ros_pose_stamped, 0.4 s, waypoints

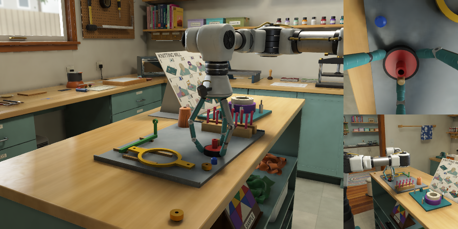R 495 -18 23, 0 0 -100, 77 -63 0, 55, tips 0 -33 199, 29 17 199, -29 17 199. Camera 278 780 311, 39 -89 -23, -92 -40 -1
pose: {position: {x: 0.4948, y: -0.0184, z: 0.0232}, orientation: {x: -0.904, y: -0.428, z: 0.001, w: 0.000}}
gripper: {position: 0.0546}
thumb: {thumb_x: 0.0000, thumb_y: -0.0333, thumb_z: 0.1989}
index: {index_x: 0.0294, index_y: 0.0169, index_z: 0.1993}
middle: {middle_x: -0.0294, middle_y: 0.0169, middle_z: 0.1993}

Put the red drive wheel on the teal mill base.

pose: {position: {x: 0.4950, y: -0.0195, z: 0.0386}, orientation: {x: -0.905, y: -0.424, z: 0.002, w: 0.002}}
gripper: {position: 0.0396}
thumb: {thumb_x: 0.0000, thumb_y: -0.0193, thumb_z: 0.1959}
index: {index_x: 0.0112, index_y: 0.0063, index_z: 0.1943}
middle: {middle_x: -0.0112, middle_y: 0.0069, middle_z: 0.1942}
